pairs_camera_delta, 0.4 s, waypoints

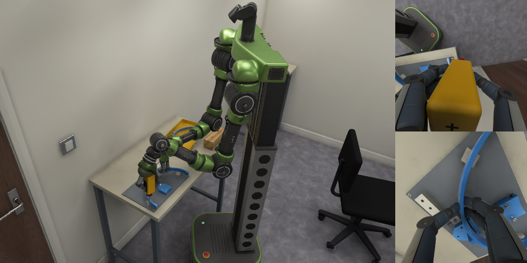R -200 225 1824, -4 82 57, 44 53 -73, 0, tips 0 -8 144, 12 9 147, -12 9 146. L -230 256 1450, -4 82 57, -74 36 -57, 35, tips 0 24 143, 12 -28 146, -12 -28 147. Base. Camera 2132, 4 -82 -57

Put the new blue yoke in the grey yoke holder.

R: position x=+0 y=+8 z=+6 rotation rx=-0.4 ry=+0.0 rz=+0.0 thumb thumb_x=+0 thumb_y=+32 thumb_z=-21 index index_x=+0 index_y=-34 index_z=-23 middle middle_x=+0 middle_y=-34 middle_z=-22 | L: position x=+0 y=-1 z=-1 grip=-15 thumb thumb_x=+0 thumb_y=-36 thumb_z=-19 index index_x=+0 index_y=+35 index_z=-14 middle middle_x=+0 middle_y=+35 middle_z=-14 | base forward=+0 left=+0 turn_left=+0.0
